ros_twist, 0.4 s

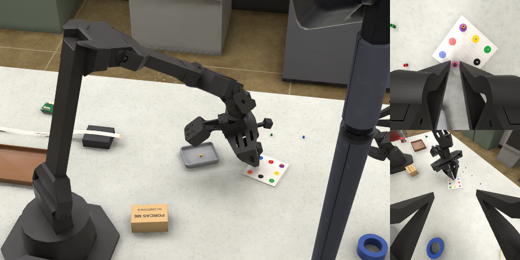R 279 -48 195, 31 76 -58, 92 -38 0, 66. L 350 154 16, 8 -27 -96, -95 -32 1, 14. Camera -637 39 967, 73 18 -66, 23 -97 -1

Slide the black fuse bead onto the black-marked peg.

right_twist: {linear: {x: 0.000, y: 0.000, z: 0.000}, angular: {x: 0.00, y: 0.00, z: 0.00}}
right_gripper: {position: 0.066}
left_twist: {linear: {x: 0.000, y: 0.002, z: -0.001}, angular: {x: 0.00, y: 0.00, z: 0.00}}
left_gripper: {position: 0.000}
